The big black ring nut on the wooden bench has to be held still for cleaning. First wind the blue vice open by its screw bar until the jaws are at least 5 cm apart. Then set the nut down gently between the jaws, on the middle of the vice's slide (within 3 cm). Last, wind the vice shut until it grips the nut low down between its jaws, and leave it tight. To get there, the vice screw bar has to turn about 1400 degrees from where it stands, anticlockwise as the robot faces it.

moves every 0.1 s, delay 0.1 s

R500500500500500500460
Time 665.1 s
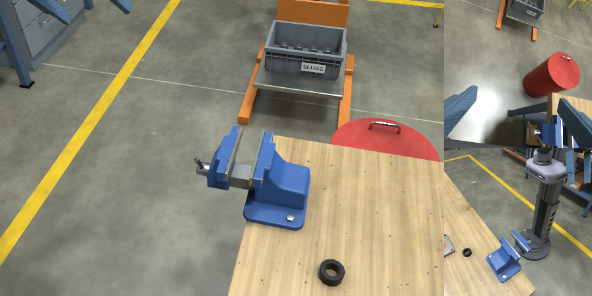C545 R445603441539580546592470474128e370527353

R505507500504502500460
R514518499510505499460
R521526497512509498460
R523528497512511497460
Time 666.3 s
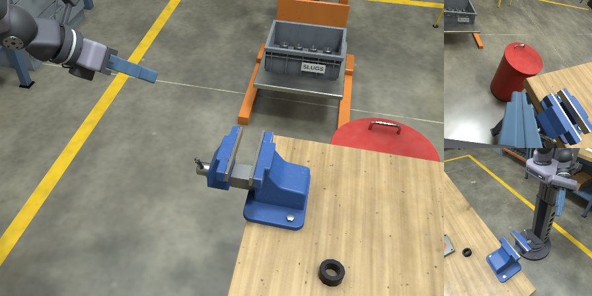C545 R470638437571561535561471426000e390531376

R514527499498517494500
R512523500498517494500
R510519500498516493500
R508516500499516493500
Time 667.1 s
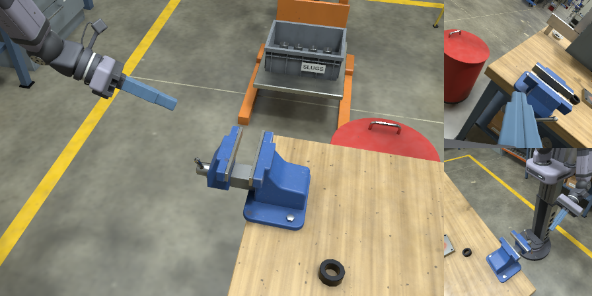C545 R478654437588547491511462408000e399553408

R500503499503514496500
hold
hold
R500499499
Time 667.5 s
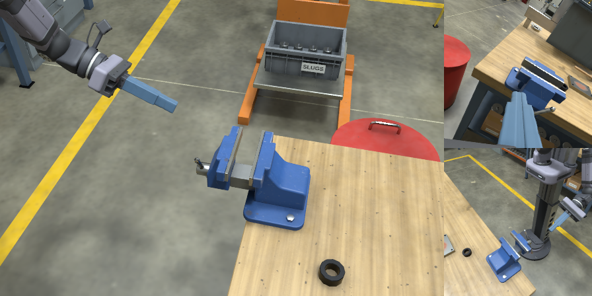C545 R479655436588543478494465407000e399560414

R500499500500500500500
hold
hold
R506518499
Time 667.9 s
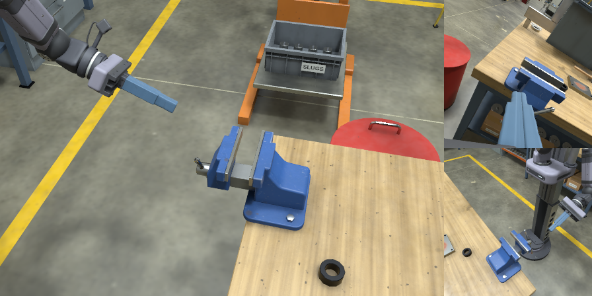C545 R479655436588543478494465407000e399560414

R513536497
R517544497
R518543497500500499500
R519541494
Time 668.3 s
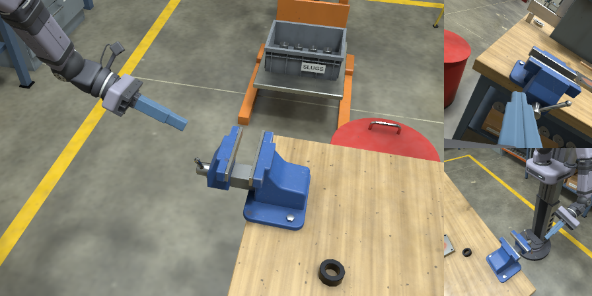C545 R484670435588543478494465407000e404570418

R522540493
R528538490
R530536485
R516535475
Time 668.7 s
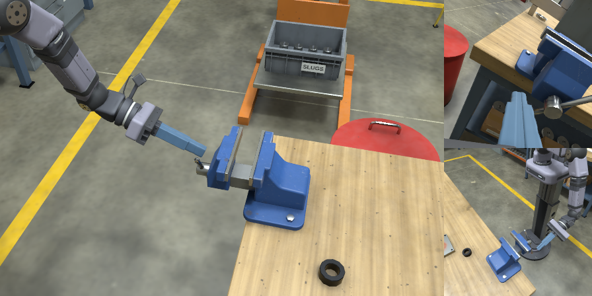C545 R495687431588542477493464407000e412587419

R498532465
R488519455
R485508444
R487486448
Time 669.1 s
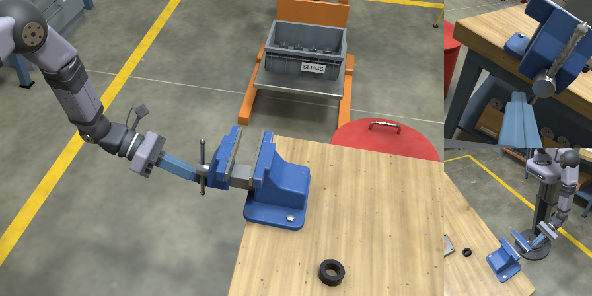C545 R496696419589541479494465406000e419595416

R489466458
R493452472
R499446493
R506450517
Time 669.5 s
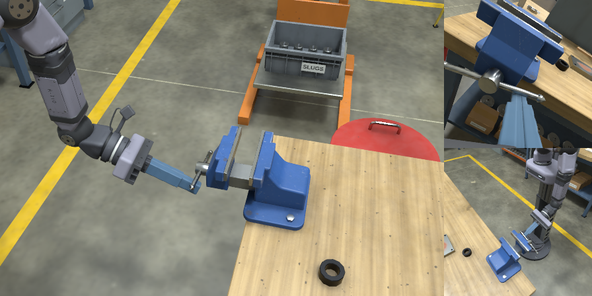C545 R491683404588543480496465406000e421579411

R510459535
R513476549
R513497554
R510521548
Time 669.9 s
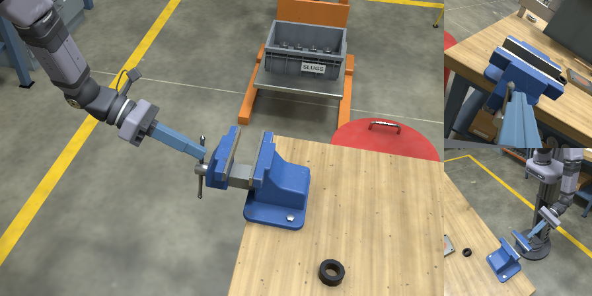C545 R494671416588543478494465407000e415569410

R509538542
R504549525
R497552500
R491545478
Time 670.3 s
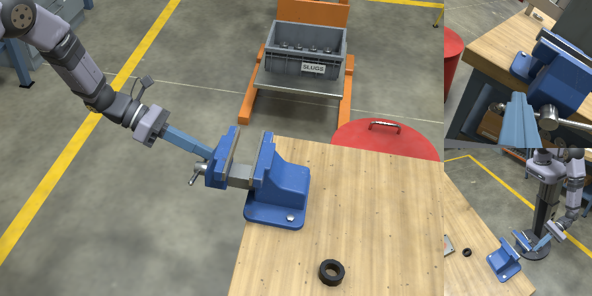C545 R498687429588541476492464407000e415588418

R487535460
R485517450
R486494448
R488471457
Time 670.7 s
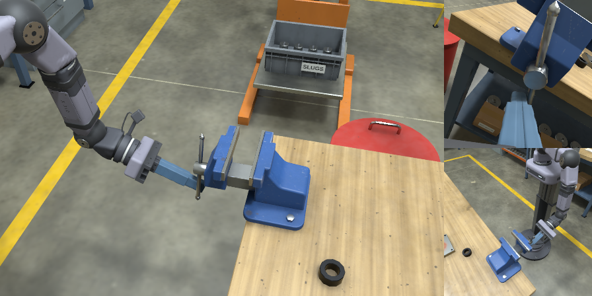C545 R493697414589542479495465407000e419594416

R490455464
R496447483
R503447507
R509455529
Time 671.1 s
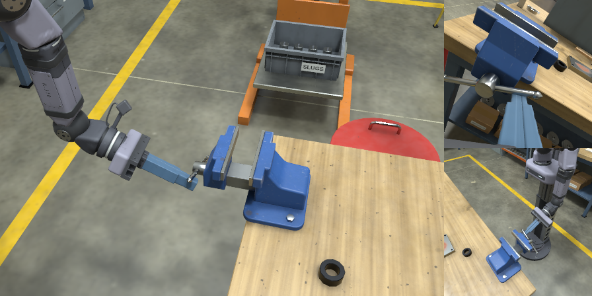C545 R489680405587544479496465406000e419576410

R511465541
R508478531
R503492513
hold
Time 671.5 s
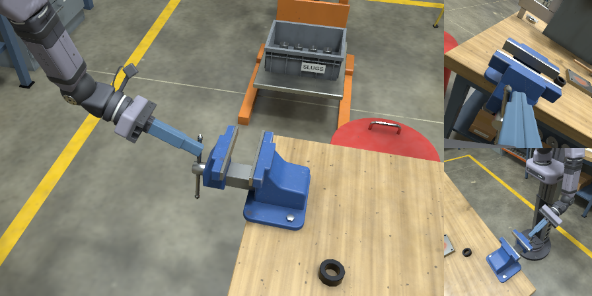C545 R493669416588543478494465407000e413567410

R500500500
R500501503
R504509521
R508520538
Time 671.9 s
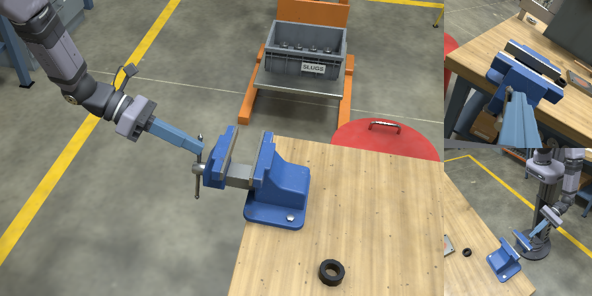C545 R493669418588542478493465407000e413568411

R509538540
R506551530
R500553510
R494549486
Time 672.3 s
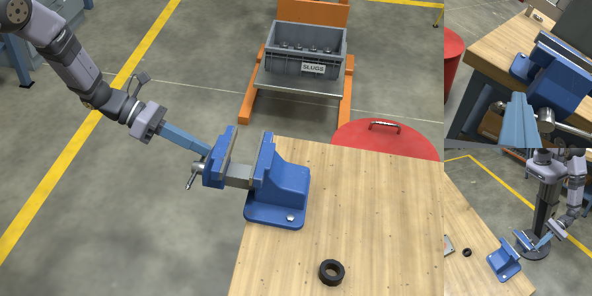C545 R496682430588541476492464407000e414585418

R489539465
R486527452
R486505448
R487482451
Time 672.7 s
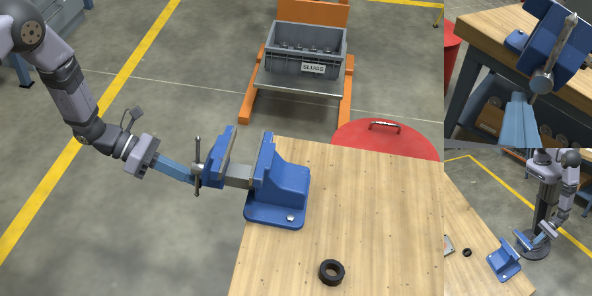C545 R492697416589541479494464407000e417595417

R490462460
R493450472
R500447497
R506452520
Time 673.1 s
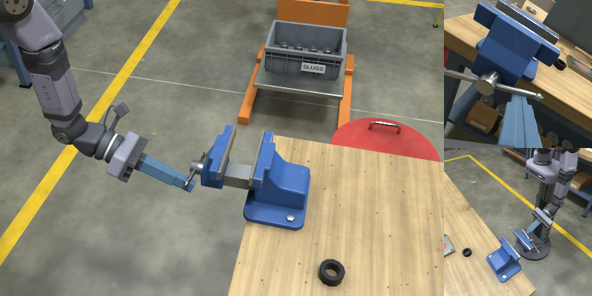C545 R488681404588543479495465407000e419578412

R511463539
R513479550
R513503552
R511524548
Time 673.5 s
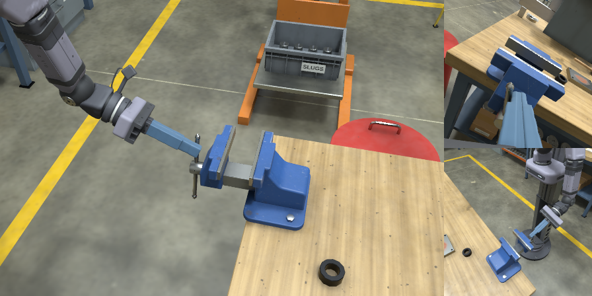C545 R492671419587543477493464407000e413569412

R508542537
R503552523
R496552495
R491545475
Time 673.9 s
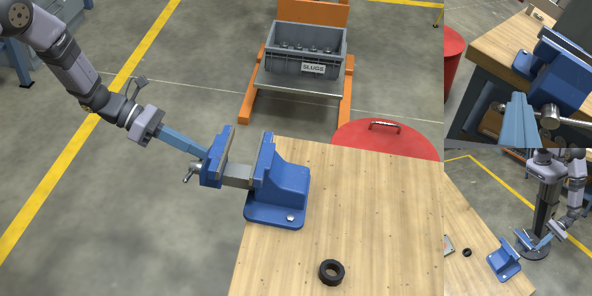C545 R495688430588541476492464407000e413588419

R487532458
R485516448
R486491449
R489470455
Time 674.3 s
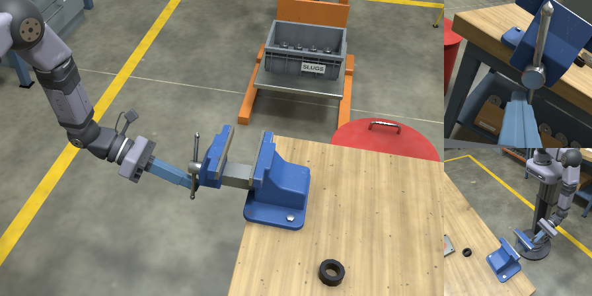C545 R490696414589541480495465406000e417593417

R492455467
R497447483
R504450511
R509457531
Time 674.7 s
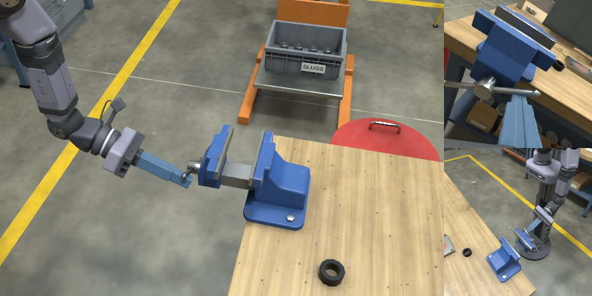C545 R487679405588543479495465407000e417575412

R512473546
R513492553
R511517549
R510529544
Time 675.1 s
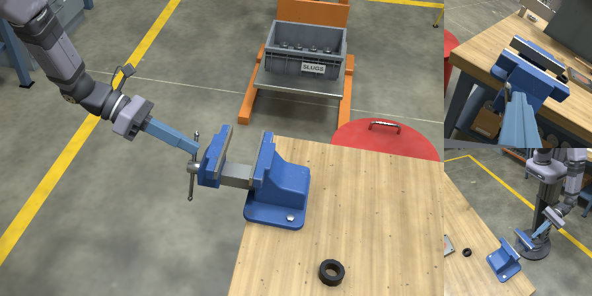C545 R491672422587542476492464407000e412571413

R507524533
hold
hold
R499499499
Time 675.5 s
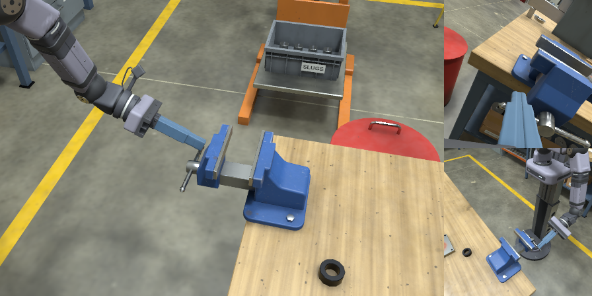C545 R493680432588542477493464407000e412582418

hold
R499500501500499501500
R490493498499497503500
R482486495499494506500
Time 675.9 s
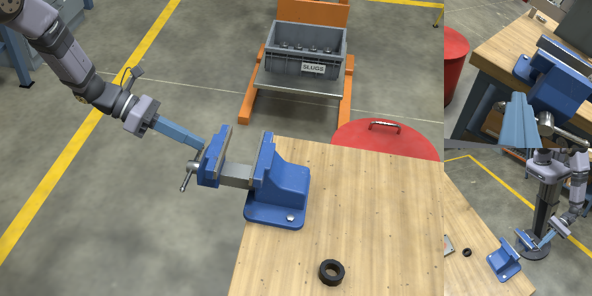C545 R492679432588543479495464407000e412581418

R485477488500491510500
R493470478502490513500
R501467469506491513500
R506467464508493512500
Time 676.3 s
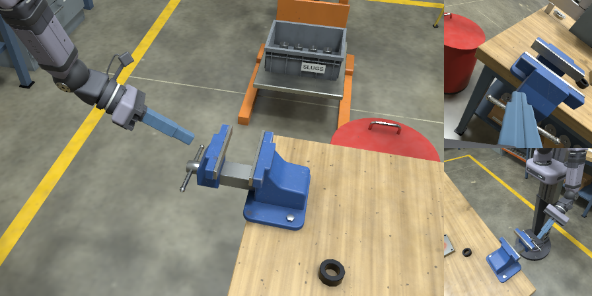C545 R487670427583554489511465407000e410562409

R512471461509496511500
R517475460510499509500
R522480459509501507500
R526485457508502507500
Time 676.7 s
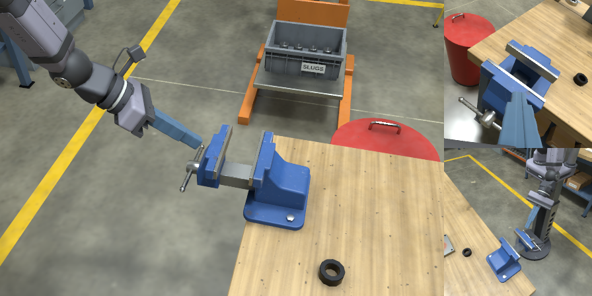C545 R491657410574567504522481404000e410542385

R529492457506503507500
R531498458505504506540
R533504459503504506540
R535509460502503507540
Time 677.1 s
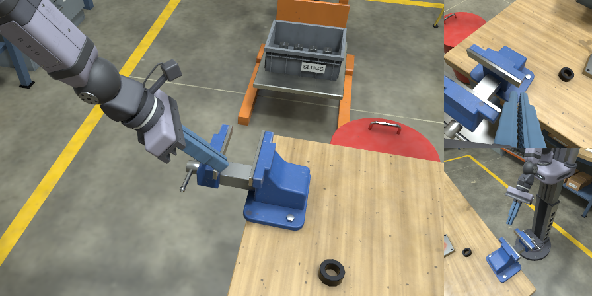C545 R505653389566575508519494402019e413539371

R536513463502502507540
R537517466501502506500
R538520469500501505500
R539523472500501505500
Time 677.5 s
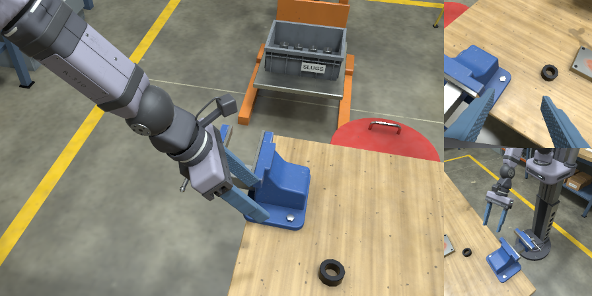C545 R521660373558581508516498401074e424547363

R540525475500501505500
R540527478500501504500
R539527482500501502500
R537527486500500501500
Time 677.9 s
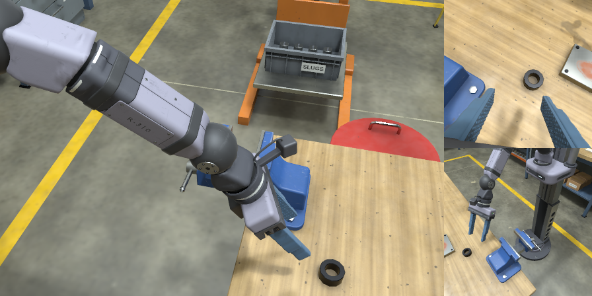C545 R539671362551585507515500401074e438564358

R531524491500500501500
R525519495
R515510498
R505503500
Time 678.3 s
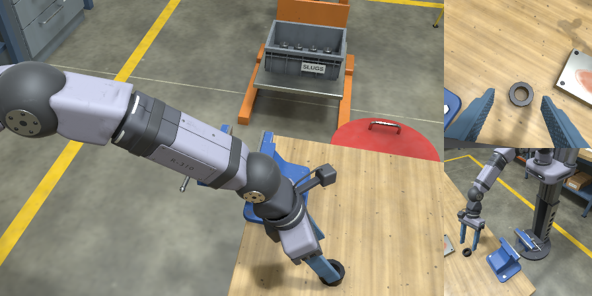C545 R550680358549587507515500401074e447585355

hold
hold
hold
hold
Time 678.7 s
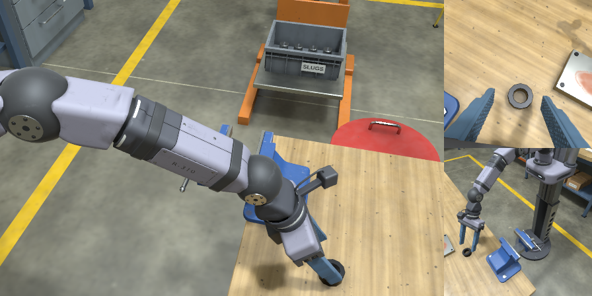C545 R551681358550586507515500401074e447587355

R505509499
R509518498
R507521497500500501500
R505515498
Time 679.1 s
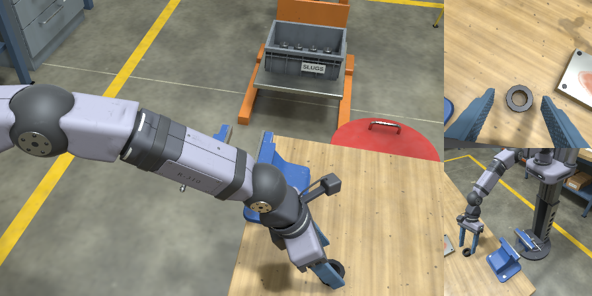C545 R554686357550586507515500401074e448593355

R502511499
R501509500500500500460
R501506500500500500460
R501503500500500500460
